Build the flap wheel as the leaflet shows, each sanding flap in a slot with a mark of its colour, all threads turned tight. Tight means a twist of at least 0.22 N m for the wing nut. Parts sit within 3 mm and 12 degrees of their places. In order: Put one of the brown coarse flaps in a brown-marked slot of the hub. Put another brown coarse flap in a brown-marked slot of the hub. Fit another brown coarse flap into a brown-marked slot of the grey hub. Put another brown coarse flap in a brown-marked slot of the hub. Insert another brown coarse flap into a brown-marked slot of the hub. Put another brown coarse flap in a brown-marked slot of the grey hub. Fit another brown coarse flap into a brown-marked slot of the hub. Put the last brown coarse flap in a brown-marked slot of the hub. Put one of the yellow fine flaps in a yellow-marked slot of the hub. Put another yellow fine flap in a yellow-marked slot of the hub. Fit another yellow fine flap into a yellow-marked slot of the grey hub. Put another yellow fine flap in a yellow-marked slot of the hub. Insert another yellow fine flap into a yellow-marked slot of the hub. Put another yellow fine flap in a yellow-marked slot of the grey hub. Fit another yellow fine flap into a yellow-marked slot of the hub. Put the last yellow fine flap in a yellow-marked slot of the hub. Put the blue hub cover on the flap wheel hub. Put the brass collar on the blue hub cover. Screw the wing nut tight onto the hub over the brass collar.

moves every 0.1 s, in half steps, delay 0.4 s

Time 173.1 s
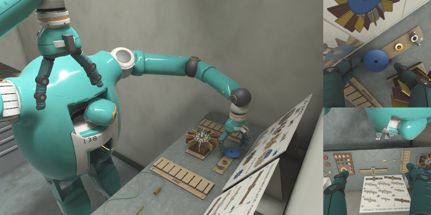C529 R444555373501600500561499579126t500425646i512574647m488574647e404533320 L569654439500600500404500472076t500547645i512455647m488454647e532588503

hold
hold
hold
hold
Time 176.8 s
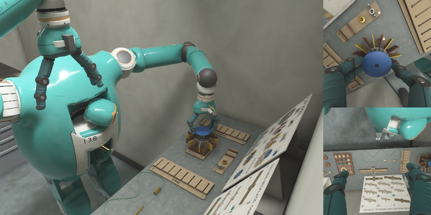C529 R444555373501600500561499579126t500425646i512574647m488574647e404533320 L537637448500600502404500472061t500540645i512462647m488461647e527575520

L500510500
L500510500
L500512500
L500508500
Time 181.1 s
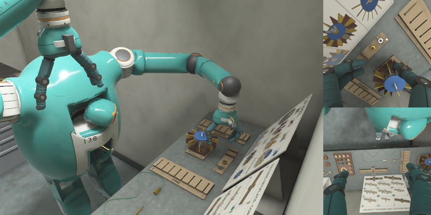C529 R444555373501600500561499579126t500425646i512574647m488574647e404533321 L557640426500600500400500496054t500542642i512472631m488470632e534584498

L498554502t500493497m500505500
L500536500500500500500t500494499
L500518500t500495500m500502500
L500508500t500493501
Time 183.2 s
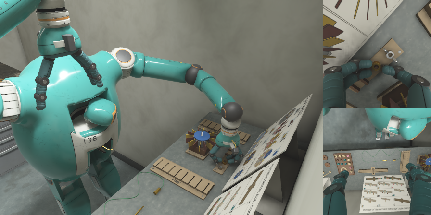C529 R444555373501600500561499579126t500425646i512574647m488574647e404533320 L558661426500600500400500493020t500519629i512482630m488482631e532594495

L500500500
hold
hold
hold
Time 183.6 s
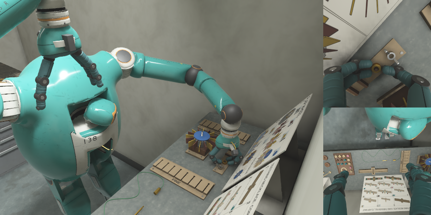C529 R444555373501600500561499579126t500425646i512574647m488574647e404533321 L558662426500600500400500493020t500519629i512482630m488482631e532595495

Li500500501
hold
Lt500495500i500505500m500505500
Li500505500
Li500505500m500505500
Lt500501500i500500501m500501500
Lt500500499i500501499m500501499
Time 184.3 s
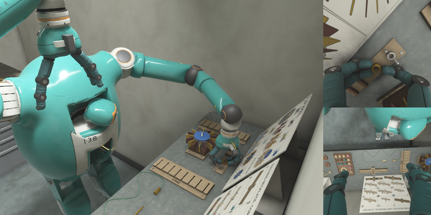C529 R444555373501600500561499579126t500425646i512574647m488574647e404533321 L558662426500600500400500493018t500518629i512483631m488483631e532595495

Lt500497498i500503498m500502498
L500498500
L500490500t500496498m500503499
L500478500i500503499
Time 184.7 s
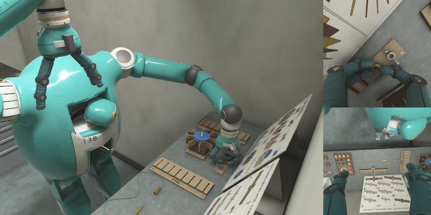C529 R444555373501600500561499579126t500425646i512574647m488574647e404533321 L558662426500600500400500493013t500517629i512486631m488486631e532595495

L500466500t500497499
L495452505500498500500
L482440518
L467428536
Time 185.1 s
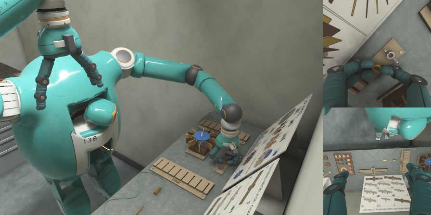C529 R444555373501600500561499579126t500425646i512574647m488574647e404533321 L558660426500600500400500493012t500515628i512486630m488487631e532594495

L451424557
L439428569
L433444572
L440464565
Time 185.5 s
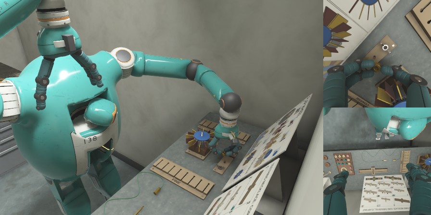C529 R444555373501600501561499579126t500425646i512574647m488574647e404533320 L554648430500600500400500493012t500515629i512486631m488487631e533587501

L456484547
L474498529
L490504513
hold
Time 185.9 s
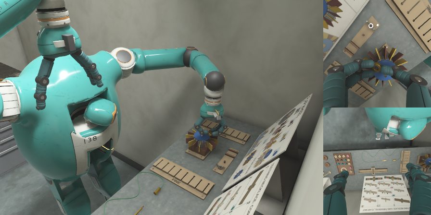C529 R444555373501600501561499579126t500425646i512574647m488574647e404533320 L540635446501600500400501493012t500515629i512486631m488487631e528577518

hold
hold
hold
L498500500500500498500
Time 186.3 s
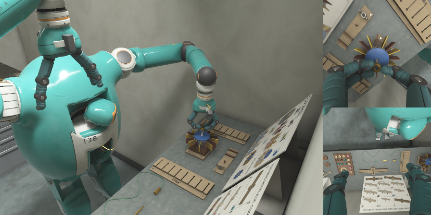C529 R444555373501600500561499579126t500425646i512574647m488574647e404533320 L538635448500600500400500493012t500515629i512486631m488487631e526575522

L498502500501500488500
L500504500504500480500
L498508500505500478500
L498510500504500480500
L500510500
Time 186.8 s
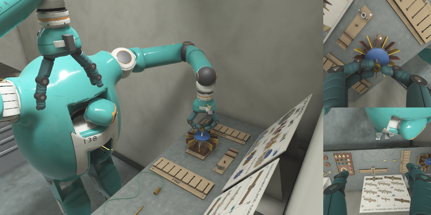C529 R444555373501600500561499579126t500425646i512574647m488574647e404533321 L537635448504600501400504493012t500515629i512486631m488487631e526575522

L500510500
L500512500
L500512500
L500510500
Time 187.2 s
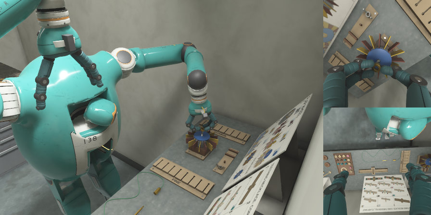C529 R444555373501600500561499579126t500425646i512574647m488574647e404533320 L538637448516599504402517493012t500515629i512486631m488487631e527576520

L500510500
L500512500
L500510500
L500510500
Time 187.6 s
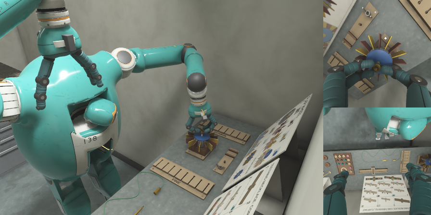C529 R444555373501600500561499579126t500425646i512574647m488574647e404533321 L538639448516599504402516493012t500515629i512486631m488487631e527577520

L500510500
L500510500
L500508500
hold
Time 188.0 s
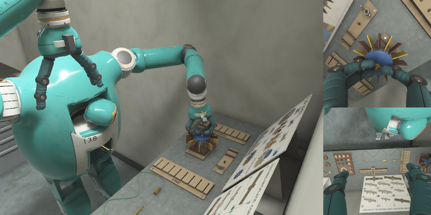C529 R444555373501600500561499579126t500425646i512574647m488574647e404533320 L538642448516599504402516493012t500515629i512486631m488487631e527578520

L500502500
hold
hold
Lt500499500i500502499m500502499
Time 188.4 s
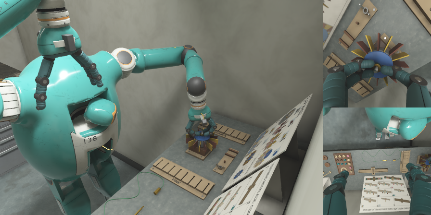C529 R444555373501600500561499579126t500425646i512574647m488574647e404533320 L538643448516599504402516493012t500515629i512486631m488487631e527579520

L500498500t500499500i500501500m500501500
L500494500t500501500i500499500m500499500
L500490500t500502500i500497500m500497500
L500488500
L500486496500498500500
L511490479498486502500
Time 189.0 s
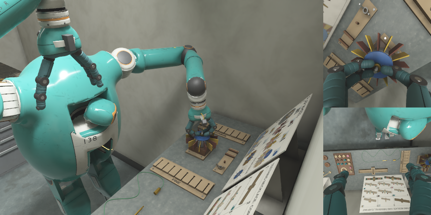C529 R444555373501600500561499579126t500425646i512574647m488574647e404533320 L538643448516599504402516493012t500516629i512486631m488487631e527579520

L521498456494468503500
L535506430491446509500
L543516409489432511500
L546540399491424511500
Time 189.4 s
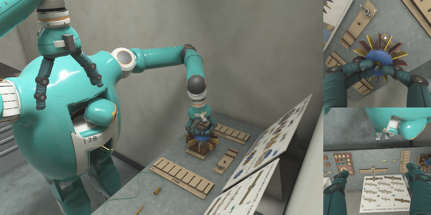C529 R444555373501600500561499579126t500425646i512574647m488574647e404533321 L538641448516599504402516491016t500517629i512484631m488484631e527578519

L544560405493428511500
L535564428495444509500
L523554456498464504500
L511538479498482500500
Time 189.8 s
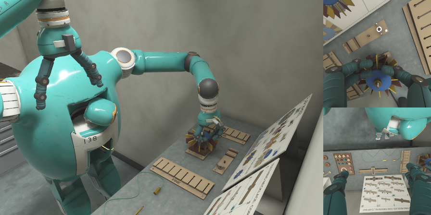C529 R444555373501600500561499579126t500425646i512574647m488574647e404533321 L547644429506600502417506445017t500517629i512484631m488484631e532588502

L503522494
hold
hold
hold
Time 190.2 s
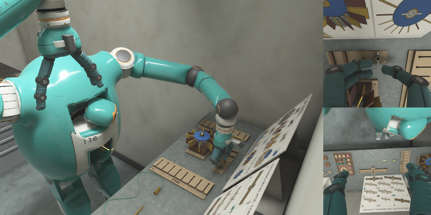C529 R444555373501600500561499579126t500425646i512574647m488574647e404533321 L552655418500600501436500423017t500517629i512484631m488484631e532596489

hold
hold
L500502500
L500506500500496500500
L500510500
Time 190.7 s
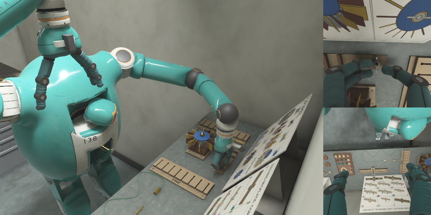C529 R444555373501600500561499579126t500425646i512574647m488574647e404533320 L552657418500600500437500423017t500517629i512484631m488484631e532597490

L500512500
L500512500
L500512500
L500512500
L500512500
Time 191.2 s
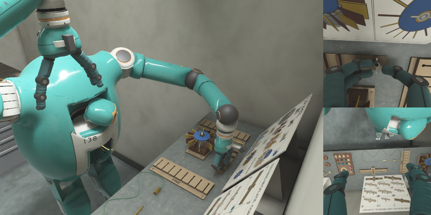C529 R444555373501600500561499579126t500425646i512574647m488574647e404533320 L552659418500600500438500421017t500517629i512484631m488484631e532597489

L500510500
L500510500
L500508500
hold
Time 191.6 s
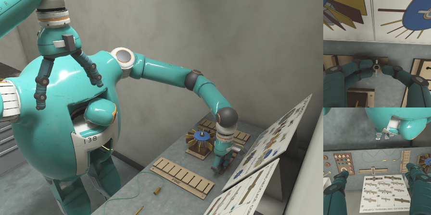C529 R444555373501600500561499579126t500425646i512574647m488574647e404533321 L552661418500600500438500421017t500517629i512484631m488484631e532599489

L500500500
Lt500501501
hold
hold
hold
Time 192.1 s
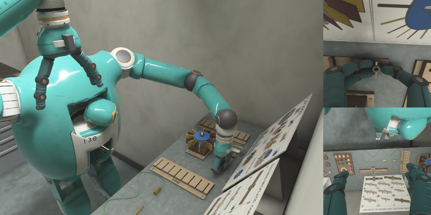C529 R444555373501600500561499579126t500425646i512574647m488574647e404533320 L552662418501600500438500421016t500517629i512484630m488484631e532599489

hold
Lt500495500i500505500m500505500
hold
Li500505500m500505500
Lt500497500i500505500m500505500
Lt500502500i500505500m500501500
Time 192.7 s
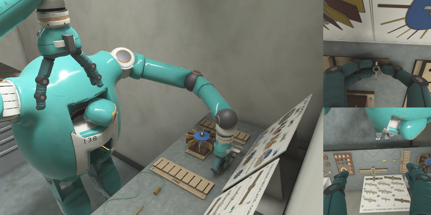C529 R444555373501600500561499579126t500425646i512574647m488574647e404533320 L552662418500600500438500421013t500515629i512486631m488486631e532599489

Lt500501499i500500499m500501499
Lt500498498i500501498m500502498
Li500500499
L500496500t500498500m500501500
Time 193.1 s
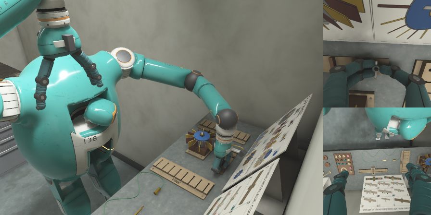C529 R444555373501600500561499579126t500425646i512574647m488574647e404533321 L552662418500600500438500421007t500514630i512490631m488489631e532599489

L500488500
L500476500t500498500i500501500
L500462500t500498499i500502499m500502499
L497448506500488500500m500503499
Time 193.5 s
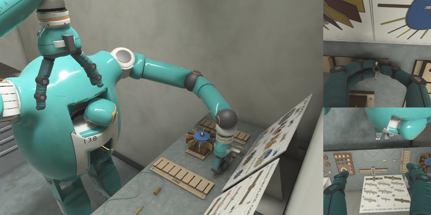C529 R444555373501600500561499579126t500425646i512574647m488574647e404533320 L552662418500600500438500421007t500514629i512489630m488489631e532599489

L490436519500472500500t500498499
L482428534500450500500
L474424549500428500500
L469434559500414500500i500503499m500503498
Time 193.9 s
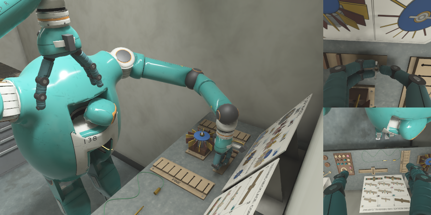C529 R444555373501600500561499579126t500425646i512574647m488574647e404533321 L552654418500600500441500419007t500513629i512489630m488489631e532596490

L467458560500410500500t500497499
L467480560500410500500m500504498
L469492561500408500500
L469498559500414500500
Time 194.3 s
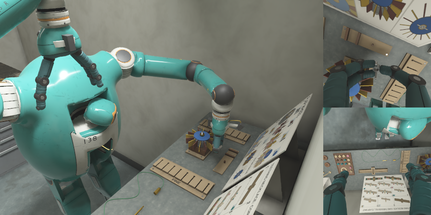C529 R444555373501600501561499579126t500425646i512574647m488574647e404533321 L546638429501600500493500400007t500513629i512489631m488489631e532589501

L471500553500422500500
L477502544500434500500
L484504532502452500500
L490504519502472500500
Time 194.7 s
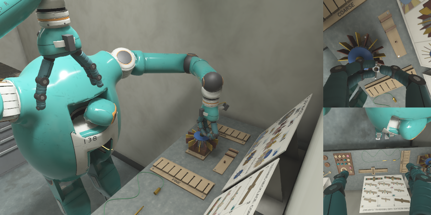C529 R444555373501600501561499579126t500425646i512574647m488574647e404533320 L539636441501600500548500412007t500513629i512490631m488490631e529585514

L497502506500488500500
L500500502
hold
hold
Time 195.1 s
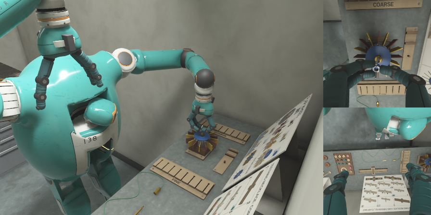C529 R444555373501600500561499579126t500425646i512574647m488574647e404533320 L535637448500600500577500436006t500513629i512490631m488490631e526582522

hold
L502500498
L508500499
L512502501502500502500
L512502501505500505500
L508504499507500507500
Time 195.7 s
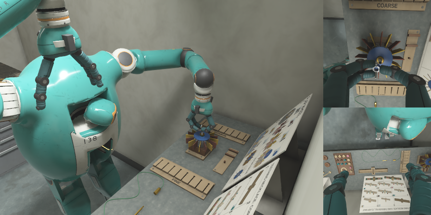C529 R444555373501600500561499579126t500425646i512574647m488574647e404533321 L535637448500600500578500437006t500513629i512490631m488490631e526582522

L504508498
L500510500
L500510500
L500512500
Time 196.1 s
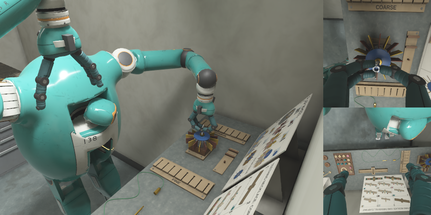C529 R444555373501600500561499579126t500425646i512574647m488574647e404533321 L538637448498600503577503437006t500513629i512490631m488490631e527583520

L500512500
L500510500
hold
hold
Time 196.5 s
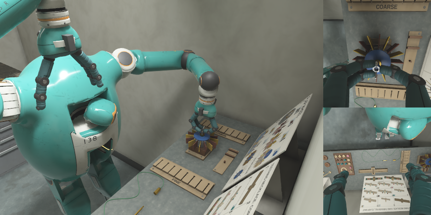C529 R444555373501600500561499579126t500425646i512574647m488574647e404533321 L538639448497600504577505437006t500513629i512490631m488490631e527584519

L500500500
hold
hold
hold
hold
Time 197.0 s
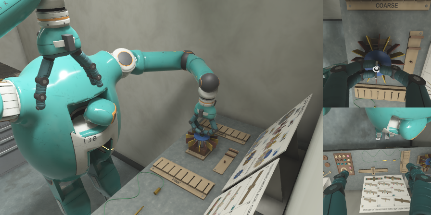C529 R444555373501600500561499579126t500425646i512574647m488574647e404533320 L538640448497600504577505437006t500513629i512490631m488490631e526585519

hold
L500500500500542500500
L498500498500586500500
L498500498500602502500
L498500500500604502500
L498500500500606502500
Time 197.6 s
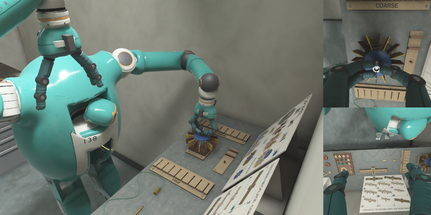C529 R444555373501600500561499579126t500425646i512574647m488574647e404533321 L538640448497600504575505434006t500513629i512490631m488490631e527585519

L498500500500606502500
L498500500500604502500
L498500502500604502500
L498500502500604502500
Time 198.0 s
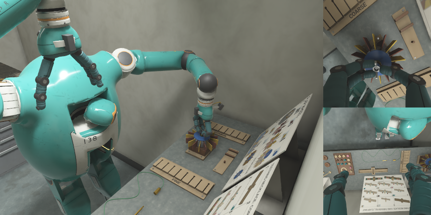C529 R444555373501600500561499579126t500425646i512574647m488574647e404533321 L538640448501600505500505400006t500513629i512489631m488490631e527584519

L498502502500606502500
L498502502500606502500i500504497m500502498
L500502502500606502500
L500500502500604502500
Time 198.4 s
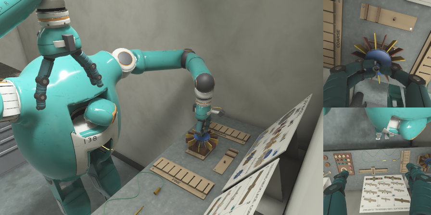C529 R444555373501600500561499579126t500425646i512574647m488574647e404533321 L537640448504600503431505428006t500513629i512489631m488490631e526582521

L500500502500596502500
L500500502500562500500
L500500502500524500500
hold
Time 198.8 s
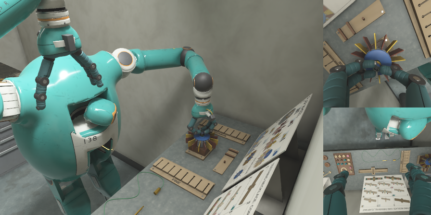C529 R444555373501600500561499579126t500425646i512574647m488574647e404533320 L537641448505600500401505487006t500513629i512489630m488490630e525580523

hold
Li500503499m500502500
L500496500t500499500i500501500m500501500
L500490500t500501500i500499500m500499500
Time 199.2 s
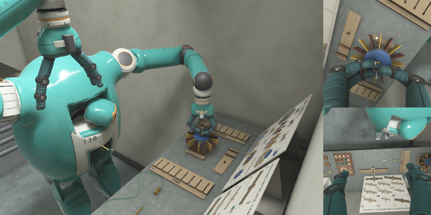C529 R444555373501600500561499579126t500425646i512574647m488574647e404533320 L537641449505600498403505525007t500513629i512489630m488490630e525579524

L500484500t500502500i500498500m500498500
L500474500502496500500t500504499i500497499m500496499
L500472500502490502500t500505500i500495500m500495500
L502482498500474502500t500512500i500488500m500487500
L502494500498452502500t500517502i500481502m500480502
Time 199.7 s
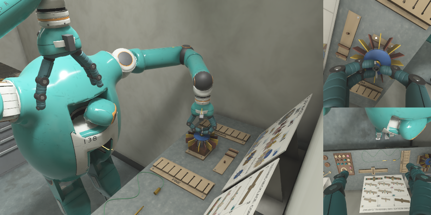C529 R444555373501600500561499579126t500425646i512574647m488574647e404533321 L537639449505600498403505524008t500514630i512488631m488490631e525579524

L500500500498426502500t500518508i500476513m500475513
L500500500498404502500t500520515i500482514m500481514
L500502500498394500500t500513513
L500502500498390500500i500494505m500494505
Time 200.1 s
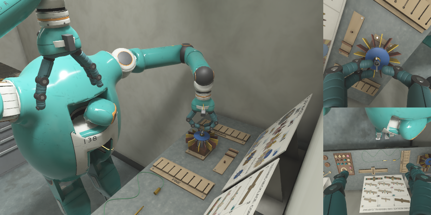C529 R444555373501600500561499579126t500425646i512574647m488574647e404533320 L537635449503600499400503505032t500526630i512476631m488477631e525577523

L500502498498390500500
L500500498498392500500i500498501e502498496
L500500500498392500500t500501499
L500500500500390502500t500501500
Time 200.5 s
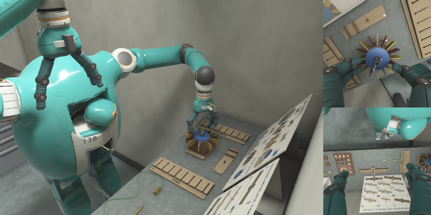C529 R444555373501600500561499579126t500425646i512574647m488574647e404533320 L537635449503600499424501435071t500545645i512457645m488457645e525578523

L500500500500390500500
L500502500500392500500
L500502500500402500500
L502502500500412500500
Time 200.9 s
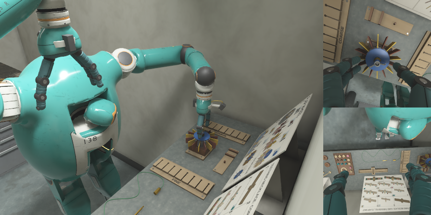C529 R444555373501600500561499579126t500425646i512574647m488574647e404533320 L537635449501600500493500400074t500545645i512455646m488455647e526578522

L502500500500432500500
L500500500500454500500
L500500500500476500500
hold
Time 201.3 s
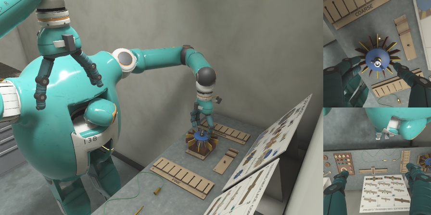C529 R444555373501600500561499579126t500425646i512574647m488574647e404533320 L537635448501600500556500417074t500546645i512455646m488455647e526579522

hold
hold
hold
L490500513
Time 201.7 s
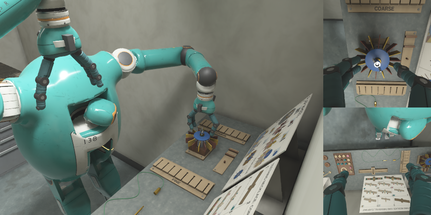C529 R444555373501600500561499579126t500425646i512574647m488574647e404533320 L538635449500600500578500437074t500546645i512455646m488455647e526580522

L481500524
L472500517
L465500504
L458500495
L454500496
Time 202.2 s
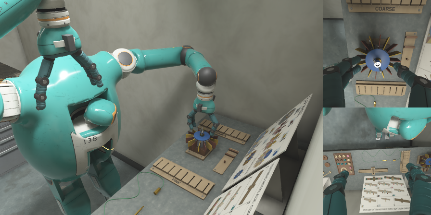C529 R444555373501600500561499579126t500425646i512574647m488574647e404533320 L536635451500600500577500437074t500546645i512455646m488455647e524578525

L456500515
L467500536
L494500550t500497500
L520502549t500496500
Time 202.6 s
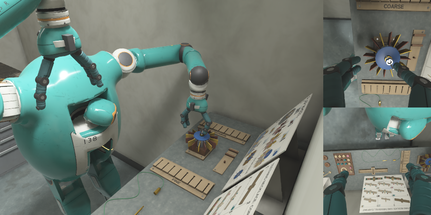C529 R444555373501600500561499579126t500425646i512574647m488574647e404533320 L529636451500600500577500437076t500547646i512455646m488455647e524577525

L541502531t500496500
L551500508t500497500
L547500479
L533502458t500502500
